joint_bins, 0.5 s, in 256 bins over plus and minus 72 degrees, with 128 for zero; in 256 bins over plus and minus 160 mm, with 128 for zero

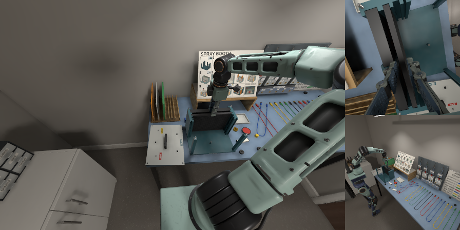R joints 68 48 75 108 -55 69 117, 470 -140 205, 0 -6 -100, -100 0 0, 22. Torso joints 435. Base. Head -5 49. Camera -2 129 729, 66 -5 -75, -8 -100 0

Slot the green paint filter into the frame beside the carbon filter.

111 134 133 116 126 138 104 60 127 128 128 128 128 128
